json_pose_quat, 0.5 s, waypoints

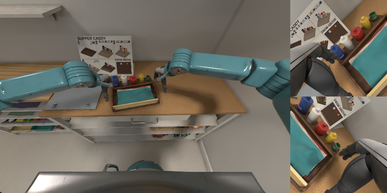R 543 -85 965, 0 -6 -100, 93 35 -2, 96, tips 15 -12 123, 21 106 124, 4 106 125. L 490 197 965, 1 -1 -100, -100 -5 -1, 96, tips 15 12 123, 21 -105 125, 4 -107 126. Base. Head 0 52. Camera 143 0 1358, 62 0 -79, 0 -100 0
{"right": {"position": [0.543, -0.085, 0.965], "rotation": [0.017, 0.568, 0.823, -0.022], "gripper": 0.096, "thumb": [0.015, -0.012, 0.123], "index": [0.021, 0.106, 0.124], "middle": [0.004, 0.106, 0.125]}, "left": {"position": [0.490, 0.197, 0.965], "rotation": [0.001, 0.726, -0.688, 0.004], "gripper": 0.096, "thumb": [0.015, 0.012, 0.123], "index": [0.021, -0.105, 0.125], "middle": [0.004, -0.107, 0.126]}, "base": [0.000, 0.000, 0.000], "head": [0.002, 0.907]}

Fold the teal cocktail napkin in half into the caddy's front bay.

{"right": {"position": [0.524, -0.119, 0.985], "rotation": [0.002, 0.584, 0.812, -0.002], "middle": [0.004, 0.107, 0.125]}, "left": {"position": [0.454, 0.211, 0.986], "rotation": [0.002, 0.726, -0.688, 0.001], "thumb": [0.015, 0.013, 0.123], "index": [0.021, -0.106, 0.124]}, "head": [0.000, 0.907]}
